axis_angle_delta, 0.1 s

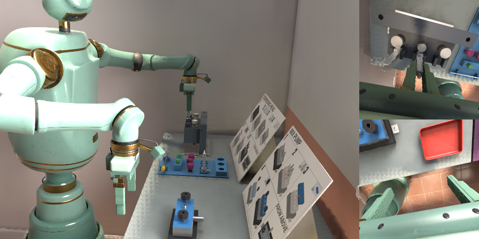R 367 -436 955, 0 0 -100, 0 -100 0, 110. L 473 402 974, 1 0 -100, 1 -100 0, 13. Base. Camera 562 -1246 1404, -8 96 -28, 100 9 2

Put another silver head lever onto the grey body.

right position: 0.0 0.0 0.0
left position: 0.0 0.0 0.0; rotation: 0.57 -0.82 0.01 0.1; gripper: 0.0
base: 0.0 0.0 0.0
